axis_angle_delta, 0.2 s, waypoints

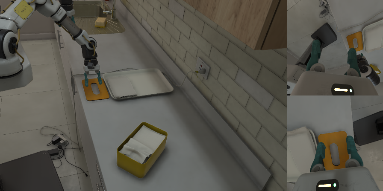R 442 -109 90, -5 -41 -91, -99 12 0, 55. L 418 186 277, 0 0 -100, 64 -77 0, 72. Camera 23 -1176 855, 46 67 -59, 86 -51 10

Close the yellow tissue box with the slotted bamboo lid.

right position: -0.3 5.4 -2.6; rotation: -0.13 -0.01 -0.99 4.0
left position: 0.0 0.0 0.0
